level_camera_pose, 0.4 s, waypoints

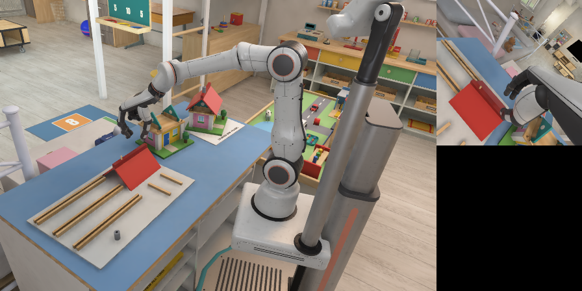R -263 657 1076, 1 100 0, -98 1 20, 36, tips 21 38 176, 34 95 178, 9 95 178, -14 57 94, -30 56 84. Base. Camera 819, 5 53 84, 100 -9 0
R434664519501600500402501520036t500500500i500500500m500500500r500500500l500500500 B500500500

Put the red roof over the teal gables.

R432670507501600500412501548035i499499500r500500501
